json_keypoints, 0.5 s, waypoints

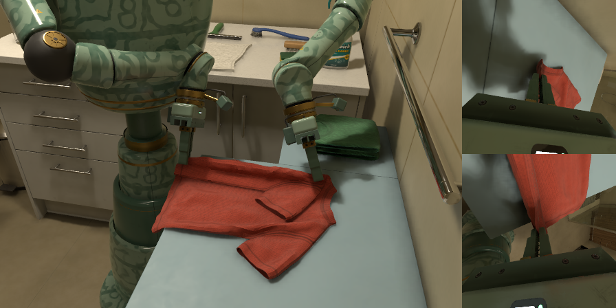R 276 89 36, 46 -21 -86, 79 -35 50, 4. L 395 357 39, 58 15 -80, 79 -34 51, 4. Base. Camera 1010 45 539, -81 17 -56, 20 98 0
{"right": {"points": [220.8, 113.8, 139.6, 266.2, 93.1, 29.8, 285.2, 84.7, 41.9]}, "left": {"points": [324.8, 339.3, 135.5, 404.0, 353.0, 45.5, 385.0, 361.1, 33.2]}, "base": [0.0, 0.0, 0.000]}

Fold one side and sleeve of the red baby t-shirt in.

{"right": {"points": [210.3, 118.5, 124.8, 257.6, 96.6, 16.3, 273.4, 89.7, 26.4]}, "left": {"points": [314.6, 343.7, 123.8, 392.3, 358.0, 32.8, 376.5, 364.8, 22.6]}, "base": [-0.1, 0.0, 0.000]}
